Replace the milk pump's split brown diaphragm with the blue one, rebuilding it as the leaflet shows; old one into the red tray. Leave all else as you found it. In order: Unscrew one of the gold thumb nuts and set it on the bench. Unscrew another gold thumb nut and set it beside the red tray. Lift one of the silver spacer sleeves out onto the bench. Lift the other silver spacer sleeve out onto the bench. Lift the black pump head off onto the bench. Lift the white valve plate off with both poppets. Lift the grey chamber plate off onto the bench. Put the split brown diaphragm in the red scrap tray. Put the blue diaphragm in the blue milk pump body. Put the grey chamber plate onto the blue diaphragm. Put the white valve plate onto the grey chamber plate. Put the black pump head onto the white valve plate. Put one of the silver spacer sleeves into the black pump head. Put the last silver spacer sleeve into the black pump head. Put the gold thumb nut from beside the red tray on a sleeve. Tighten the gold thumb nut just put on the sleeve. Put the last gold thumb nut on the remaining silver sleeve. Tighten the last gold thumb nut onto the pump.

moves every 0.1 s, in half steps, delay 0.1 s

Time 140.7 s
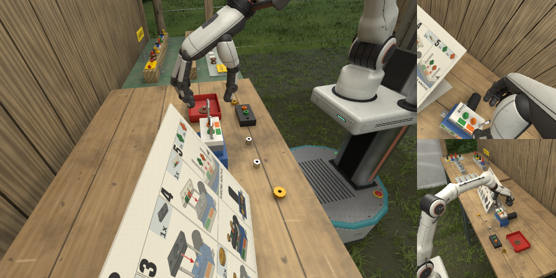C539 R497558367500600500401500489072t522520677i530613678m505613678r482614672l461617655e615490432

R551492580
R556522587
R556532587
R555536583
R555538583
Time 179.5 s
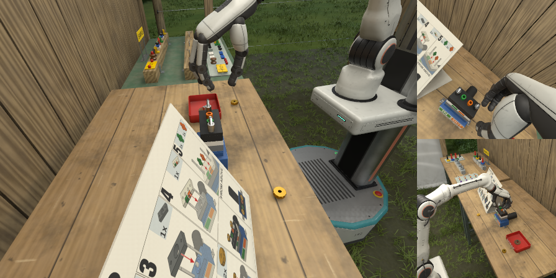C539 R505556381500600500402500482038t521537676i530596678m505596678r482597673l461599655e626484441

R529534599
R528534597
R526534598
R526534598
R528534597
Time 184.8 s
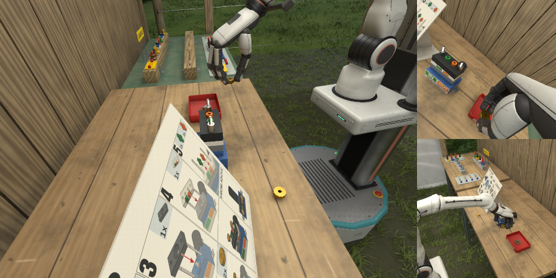C539 R513567412500600501402500483020t522544676i530584678m505587678r482580673l461583655e642479453

R476464406
R476464406
R476464406
R475464408t499511498
R474464407
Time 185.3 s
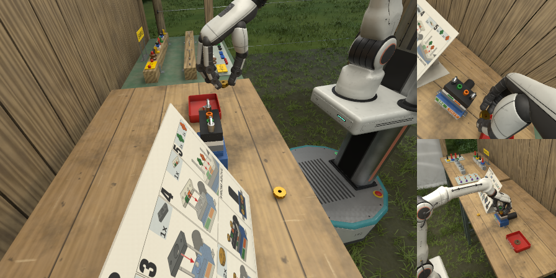C539 R506558385500600501401500483020t522544676i530584678m505587678r482580673l461583655e630482444

R475464404
R476466406
R476470408
R479498418
R483526433
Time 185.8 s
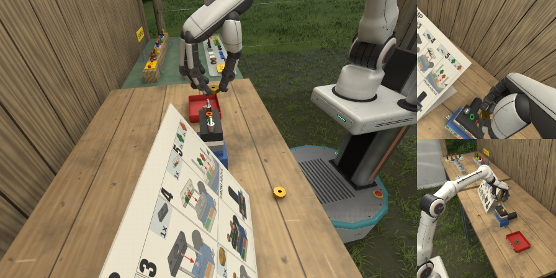C539 R498550359500600501401500483020t521544677i530584678m505587678r482580673l461583655e616490430

R490540463498500501500
R497538488
R500522504
hold
hold
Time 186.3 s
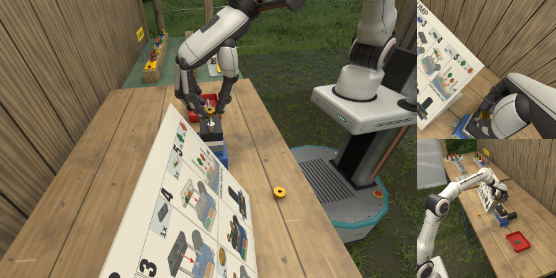C539 R496559351500600501402500483020t521544677i530584678m505587678r482580673l461583655e611496424

Rt500507498i500496499
hold
hold
hold
R502496505
hold
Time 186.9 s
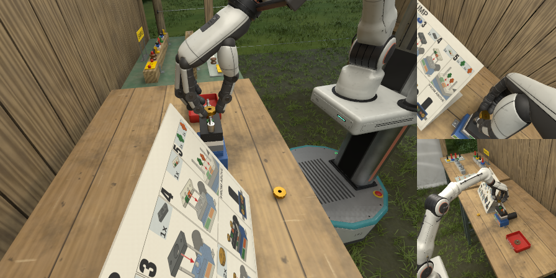C539 R496558352500600500402500483021t521543677i530584678m505587678r482580673l461583655e611495424

hold
hold
R503500501
R503502501
R501504502
R502506504
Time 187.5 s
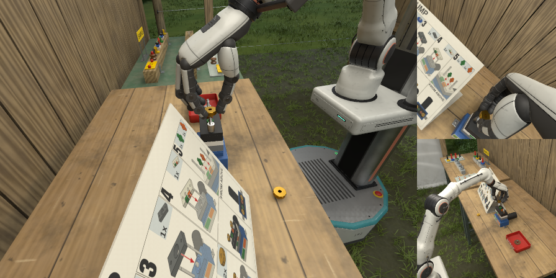C539 R496559352500600500401500483021t521543677i530584678m505587678r482580673l461583655e611495425

R502506504
R502504504
R502508504
R502510504
R502510504
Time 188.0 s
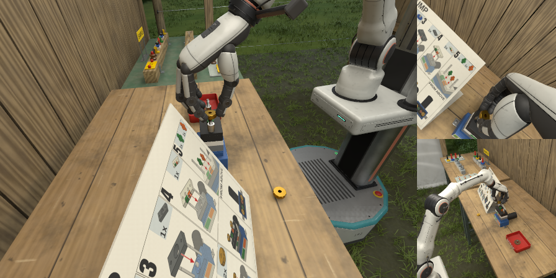C539 R496562352500600500402500483021t521543677i530584678m505587678r482580673l461583655e611495425

R502508504
R502498504t500510498
Rt500511497i499495498m501494497
R502494504
hold
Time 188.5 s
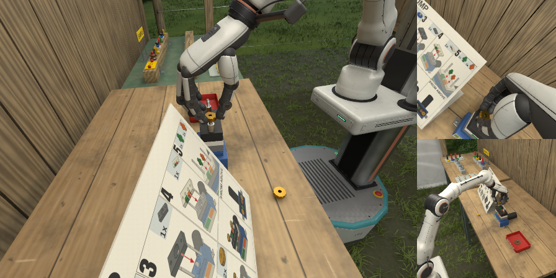C539 R496563352500600500402500483020t521544677i530584678m505587678r482580673l461583655e611495425

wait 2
Rt499510498
Rt500505499i500498499m500497499
Rt500500499i500501500m500501500
Rt500499500r500501500l500501500
Rt500499500i500502500m500502500r500502500l500502500
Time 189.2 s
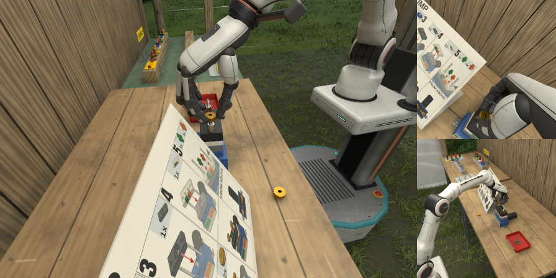C539 R496563352500600500402500483022t522543677i530585678m505587678r482580673l461583655e611495425

Rt500498500i500502500m500502500r500503500l500503500
Rt500497500i500503500m500503500r500504500l500504500
Rt500496500i500507500m500505500r500510500l500510500
Rt500498500r500512500l501511500
Rl500509500
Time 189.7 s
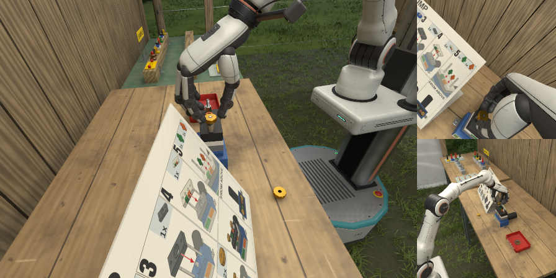C539 R496562352500600500401500483030t522539677i530589678m505592678r482586673l460589656e611495425

Rt500502500i499500500m500499500r500503500l500502500
R499502494i500499500
R497510477
R504512455
R519506435
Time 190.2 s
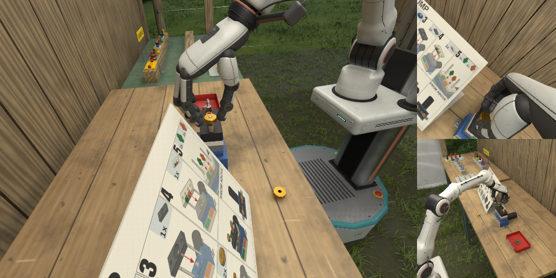C539 R496564349500600500401500483031t522540677i530592678m505592678r482594673l461596656e610497423

R534498469
R544496540
R524494592
R495498612
R462504591m499489497r501492498
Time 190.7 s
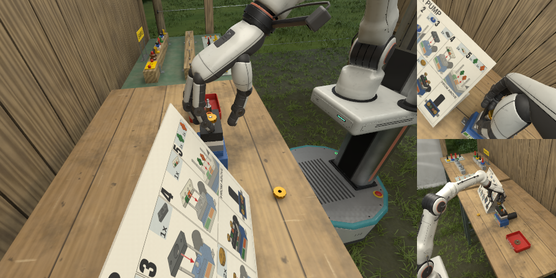C539 R502564348498600500402498481038t522540677i530592678m507605681r482600674l461596656e615493425

R430504544i497489498m500488496r500498500
R444502477i498492498m500498499
R489502426i499499500r500501500
R531498407
R553498402t511508500i501501501m500501501
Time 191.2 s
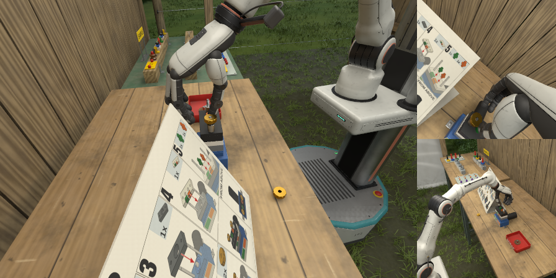C539 R491565354501600501402501482037t509534676i529591677m505592677r482593673l461596656e607498424

R553498457t511513499
R552498538t503503500
R527494595t500499500
R496498614r500492498
R461504590m499489497r500492498
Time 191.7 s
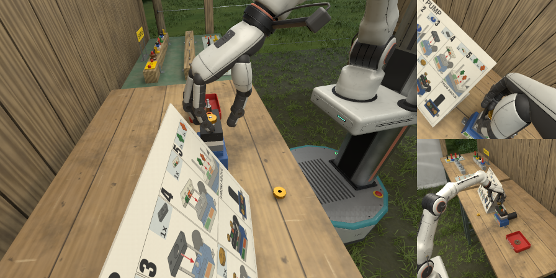C539 R502564349498600500402498481037t523541677i530592678m507606681r482600674l461596656e615493425

R430504544i497489498m500488496r500498500
R445502479i498492498m500497499
R490500428i499499499m500499500r500501501
R531496407
R552498400t511507500
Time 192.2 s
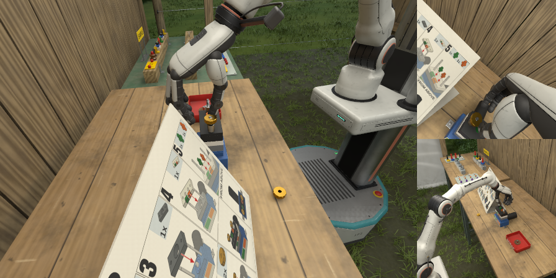C539 R491565354501600501402501482036t509534676i529591678m505592678r482593673l461596656e607498424

R551500458t510512499
R552498538t502503500
R527492595
R495496612t499499500
R461504590m499489497r501492498
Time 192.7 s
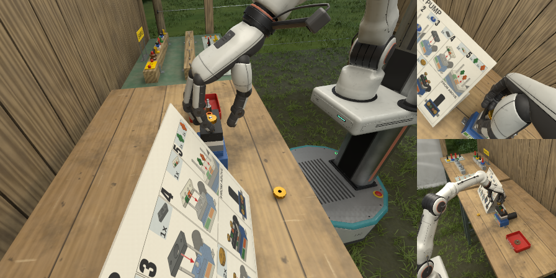C539 R502564349498600500402498481037t522541677i529592678m507605681r482600674l461596656e615493425

R431504546m500488496r500498499
R445500479i500492499m500497499r500500499
R487500427i500499500m500499500r500501500
R531498407
R553498402t511507500m500501500
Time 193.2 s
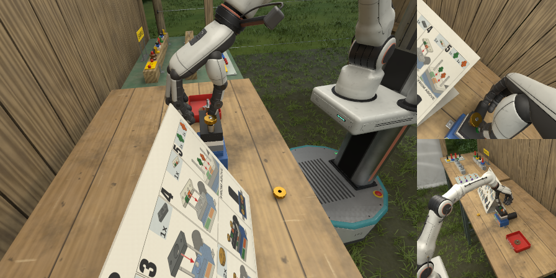C539 R491565354501600501402501482036t509534676i530591678m505592678r482593672l461596656e607498424

R552498455t512514499m500501500
R550498539t503503500
R529494594t501500500
R498498613
R461504590t499499500m499489497r500493499
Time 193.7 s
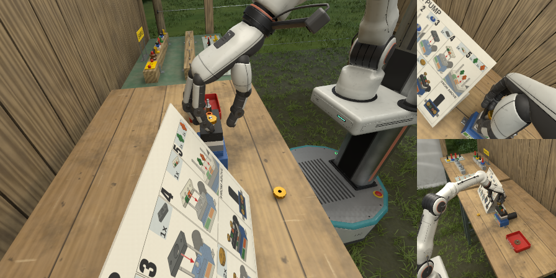C539 R502564349498600500402498481036t523542677i529592678m507606681r482598674l461596656e615493425

R429504547i498489498m500488496r500499500
R443502480i499492498m500497499
R489502426i500499500m500499500
R532498405
R553498402t511507500
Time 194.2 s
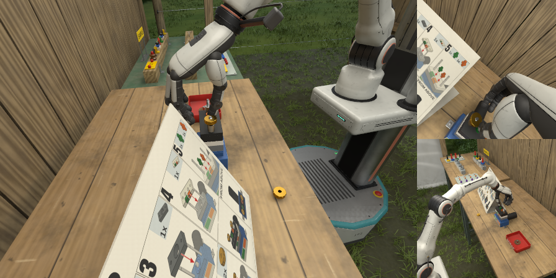C539 R491565354501600501402501482036t509535676i529592677m505592677r482593673l461596656e607498424

R552498455t512514499
R552498538t503503500
R529492594t501499500
R498496613r500492498
R461504590t499499500m499489497r500493498
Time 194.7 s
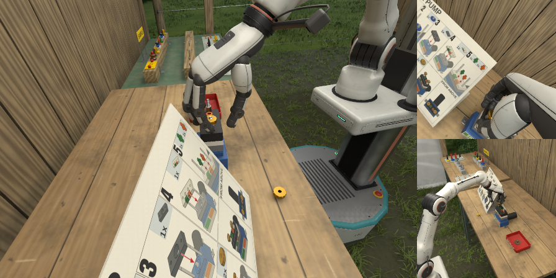C539 R502564349498600500402498481036t523541677i530592678m507606681r482599674l461596656e615493425

R428506545m500488497r500499500
R443502480i499491498m500497499
R490500428i500499500m500499500
R533498407
R552498400t511507500
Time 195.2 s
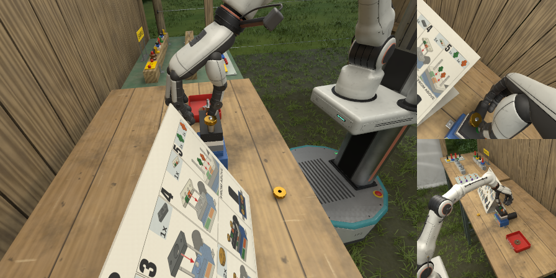C539 R491565354501600501402501482036t509535676i530591678m505592677r482593673l461596656e607498424

R554498454t512514499
R551498541t503503500
R527492595t501499500
R495496612t498498500r500492498
R462506591m498489497r500493498
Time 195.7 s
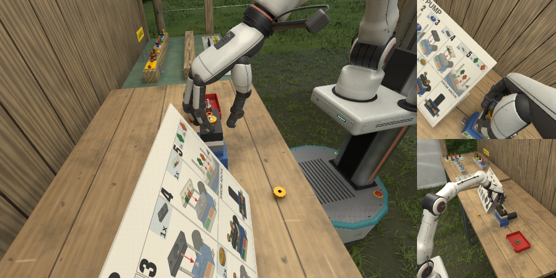C539 R502564348498600500402498481036t523541677i530592678m507605681r482599674l461596656e615493425

R428506554i498495499m500487496r500498499
R443506486i498491498m500496499r500499500
R487500427i499498500m500498500r500501500
R530498406i499500500
R553498402t511507500i500501500m500501500
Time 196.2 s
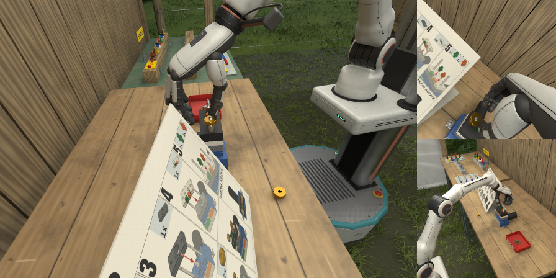C539 R491566354501600501402501482036t509535676i530592678m505592678r482593672l461596656e607498424

R553496452t515514499
R550498539t504503500
R527492595t501500500
R496498614r500493499
R458508598r501492499
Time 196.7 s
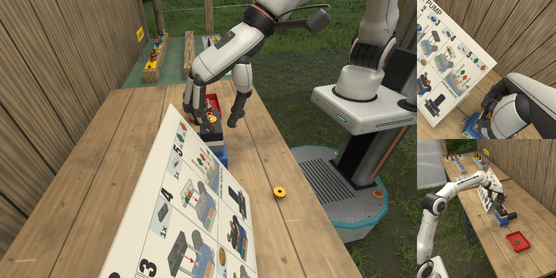C539 R502564347498600500402498481036t523541677i530593678m508604681r482600673l461596656e615492425

R427508552i498493499m500487497r500498500
R442508482i499491498
R489500426i500498500m500499500r500501500
R533498407t501500500i499500500
R554498399t511505500i500501500
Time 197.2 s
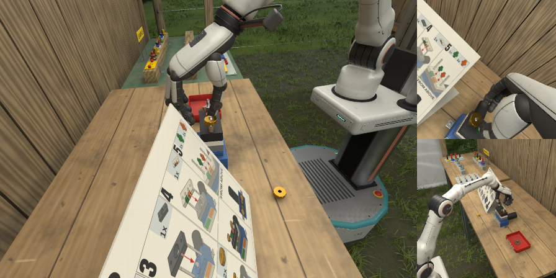C539 R490566354501600501402501482035t509536676i530591678m506592678r482593673l461596656e607498424

R552498455t514514499i500501500
R546500545t504503500
R521492602t501500500
R494496619
R483504600t499499500m498489497r500493499
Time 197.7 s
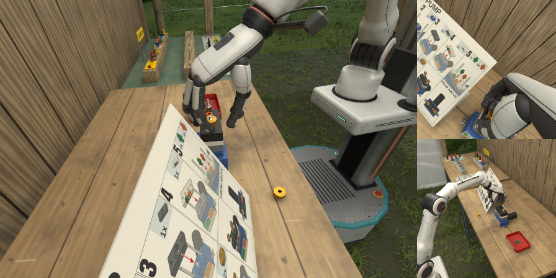C539 R501565349498600500402498481037t522541676i530593678m507606681r482599674l461596656e615492426

R492502556i497488498m500490497r500498500
Ri499490498m500498499r500499500
Ri500498500m500499500r500501500
hold
Ri500502500
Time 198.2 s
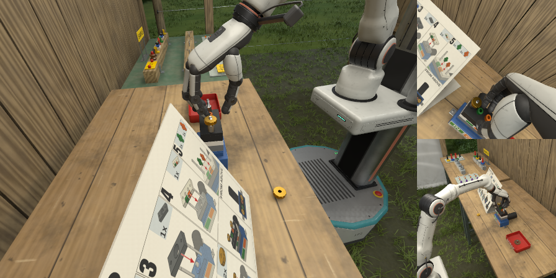C539 R499566362500600500402500483030t522540676i530591678m505592677r482593673l461596656e616490431

R502494504t500496500i500505500m500504500r500504500l500504500
R502476504i500504500
R504454500t500497500
R517434488498502501500
R532436473500504500500
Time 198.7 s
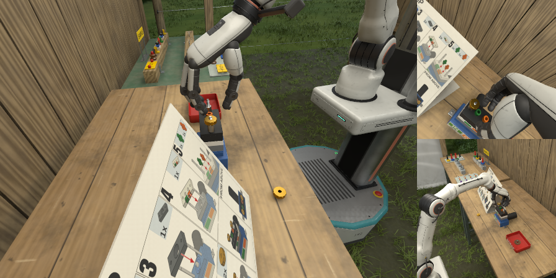C539 R499561361500600500401500483038t521537676i530596678m505596678r482597673l461600656e616490431

R551470453500508500500
R566512438502510499500
R571536433502512499500
R571540433500512500500
R570542436500510500500
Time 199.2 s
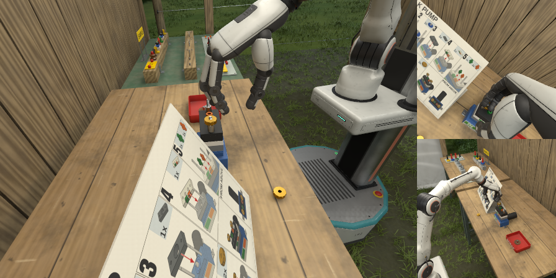C539 R513557347500600500400500491038t521537676i530596678m505596678r482597673l461600656e622489427

R568544437499510498500
R565552440499510498500
R560564447502508499500
R546578460502506499500
R530588474499506498500
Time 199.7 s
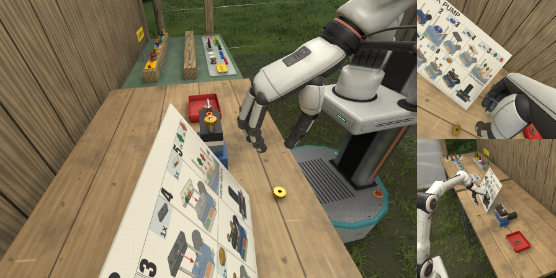C539 R531571330499600501400499501038t521537676i530596678m505596678r482597673l461600656e625492418

R517592488
R507590497
R503568501
R502542504
R502516504
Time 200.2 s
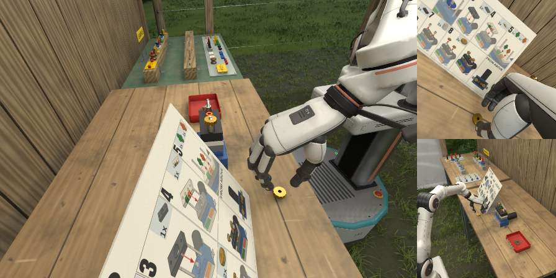C539 R535595325500600501400500503038t521537676i530596678m505596678r482597673l461600656e623497411

hold
hold
R503508501
R503520501t500503500i500497500m500497500r500497500l500497500
R504524498t500505500i500495500m500495500r500495500l500495500
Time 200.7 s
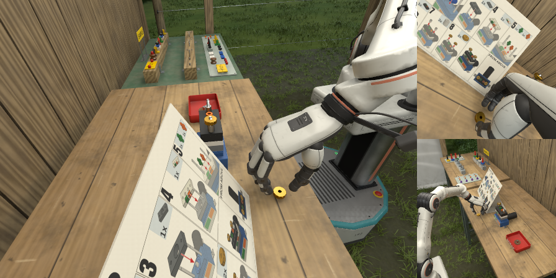C539 R535598325500600500400500503038t521537676i530596678m505596678r482597673l461600656e622497410

R504518498i500495500m500495500r500495500l500494500
R503508501t500504500i500495500m500495500r500495500l500494499
Rt500503500i500495500m500495500r500495500l500494499
R501498502t500503500i500495500m500495500r500495500l500494500
Rt499500500i500495500m500495500r500495500
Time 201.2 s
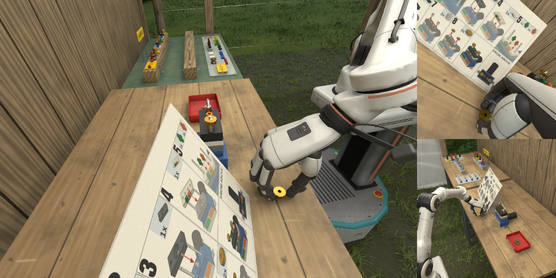C539 R536603325500600500400500503025t522542676i530588678m505589678r482590673l461591655e622498409

Ri500499500m500499500r500494500l500495500
Rt500505499i500498499m500499499
Rt501512498i500497499m500499499
Rt501514496i500495498m500497498
hold
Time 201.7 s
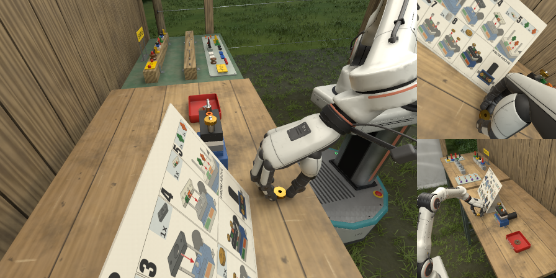C539 R536603325500600500400500503022t521543677i530586678m505587678r482582673l461585655e622498409

Rt501510497i499493498m501495498r500498500l500498500
Rt500507499i499494499m501495499
hold
R502494504
R502478504t501509498
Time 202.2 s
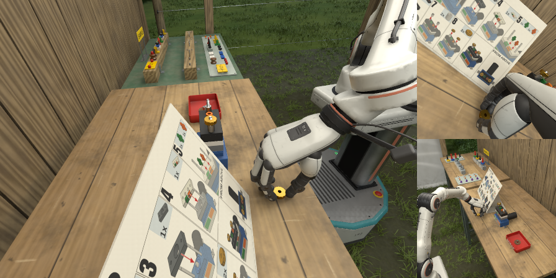C539 R536603325500600500400500503021t522544677i530585678m506587678r482580673l461583655e622498409

R501456502
R500428500
R501408502t501511497
R496396506t501512497i500494498
R489398516t501513497i500493498m500495498
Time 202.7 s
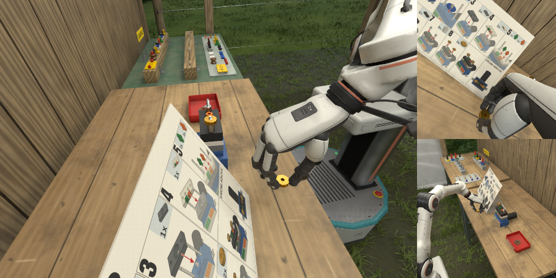C539 R535589325500600500400500503021t522544677i530586678m506587678r482580673l461583655e624495412

R475408533
R460420548
R447436563
R442452572
R440462577
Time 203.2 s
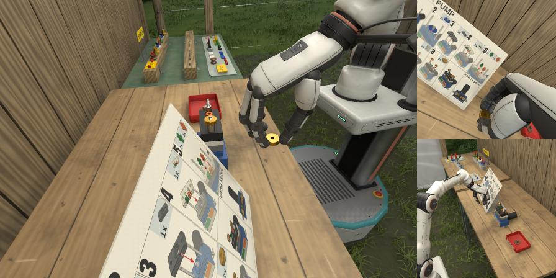C539 R527566335500600500400500503020t522545677i530586678m505587678r482580673l461583655e624491420

R438466578
R438468578
R437468579
R437468579
R438468576
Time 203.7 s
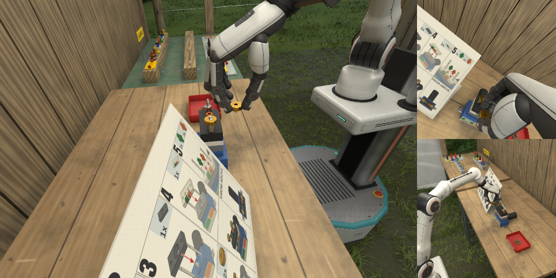C539 R509557356501600500400501503020t522545677i530586678m505587678r482580673l461583655e621489428

R442484572499500503500
R450504564
R470522542
R488530518
R502520504
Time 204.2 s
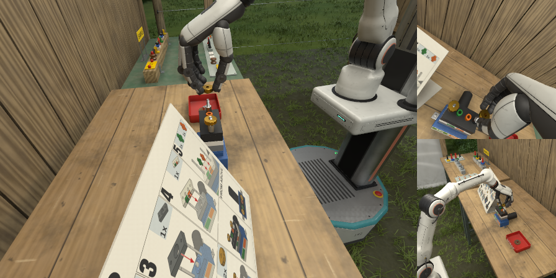C539 R495556373501600500400501503020t522545677i530586678m505587678r482580673l461583655e616490433

Rt500510497
R503496501t500509498i499494498
Rt500508498m500496498
hold
hold
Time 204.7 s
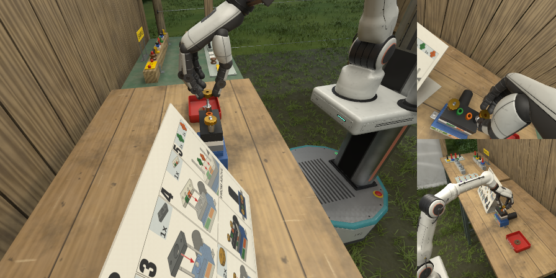C539 R495559374500600500400500503021t522544677i530585678m505587678r482580673l461583655e616489433

R502498504
R500502504
R499506503
R501506502
R503506503
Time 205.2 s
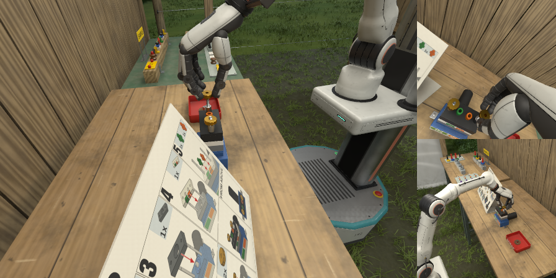C539 R494560374500600500400500503021t522544677i530585678m505587678r482580673l461583655e616490433

R503504503
R501498502
Rt500510497m501496499
hold
R503498503
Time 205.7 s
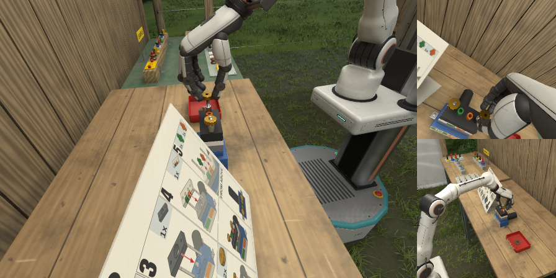C539 R494560374500600500400500503021t522544677i530585678m505587678r482580673l461583655e616490433

hold
hold
R499500503t501509498i500495498
R499502503
R501502502
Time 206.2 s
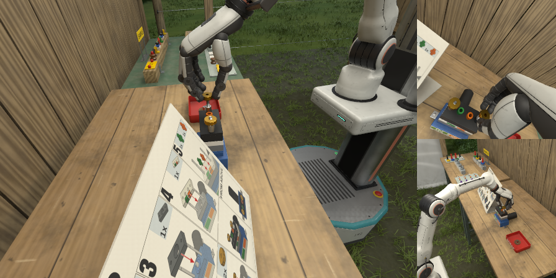C539 R494561374500600500400500503021t522544676i530586678m506587678r482580673l461583655e616490433

R503498501
hold
R505496502
hold
R502496505
